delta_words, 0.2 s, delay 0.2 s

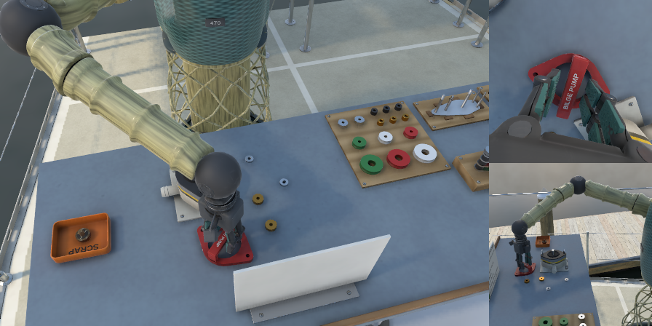R -51 830 445, 0 100 0, -85 0 52, 44. Base. Camera 879, 0 78 62, 100 0 0

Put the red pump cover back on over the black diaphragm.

R down 4 B500500500
